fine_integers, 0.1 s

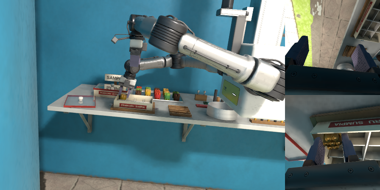R 584 -364 60, 21 0 -98, -98 1 -21, 39. L 513 -71 286, 0 0 -100, 0 -100 0, 94. Base. Camera 443 997 407, 2 -97 -24, -100 -4 8
58423,-36375,5975,-21013,21243,-2248,3864,51294,-7088,28642,31415,6,1,9400,0,0,0

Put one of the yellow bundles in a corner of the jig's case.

58420,-36376,5978,-21009,21253,-2246,5064,51294,-7097,28643,31413,5,1,9400,-11,-3,0
